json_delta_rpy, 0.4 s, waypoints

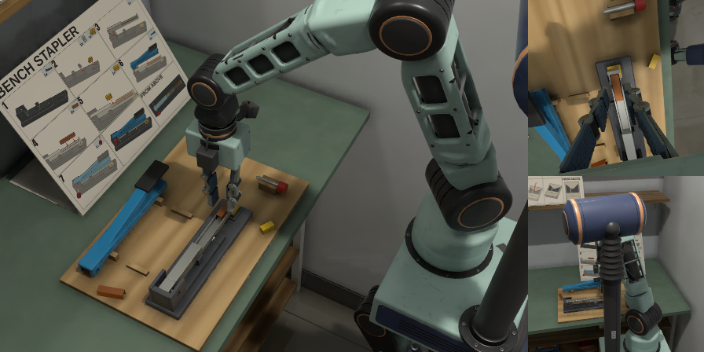R 431 99 944, 0 0 -100, -100 -8 0, 27. Camera -35 766 1909, 33 -58 -74, -87 -49 0

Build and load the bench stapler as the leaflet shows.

{"arm": {"position": {"x": 22.2, "y": 57.0, "z": 9.1}, "rotation": {"roll": -0.2, "pitch": 0.1, "yaw": 24.3}}}
